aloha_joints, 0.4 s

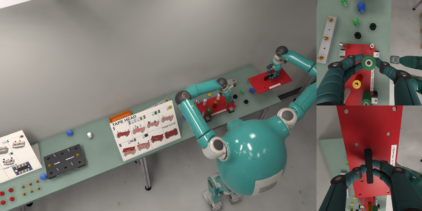R joints 104 98 -87 101 -72 90 24, 416 -432 1063, 0 0 -100, -100 0 0, 9, tips 0 -13 144, 12 12 146, -12 13 146. L joints 113 38 -89 103 -74 52 -94, 398 -101 1005, 2 -40 -92, -100 -1 -1, 25, tips 0 22 146, 12 -20 146, -12 -21 146. Torso joints 475. Base. Camera -490 720 2639, 52 -18 -83, -38 -93 -4
[1.979, 0.663, -1.553, 1.800, -1.294, 0.912, -1.648, 0.20, 0.000, 0.022, 0.146, 0.012, -0.020, 0.146, -0.012, -0.021, 0.146, 1.823, 1.716, -1.523, 1.769, -1.265, 1.567, 0.424, 0.07, 0.000, -0.013, 0.144, 0.012, 0.012, 0.146, -0.012, 0.013, 0.146, 0.475, 0.000, 0.000, 0.000]

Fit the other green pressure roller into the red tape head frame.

[1.942, 0.647, -1.583, 1.806, -1.349, 0.874, -1.631, 0.08, 0.000, 0.007, 0.141, 0.012, -0.008, 0.142, -0.012, -0.008, 0.142, 1.826, 1.714, -1.522, 1.767, -1.263, 1.573, 0.425, 0.00, 0.000, 0.025, 0.118, 0.012, -0.022, 0.125, -0.012, -0.020, 0.127, 0.475, 0.000, 0.000, 0.000]
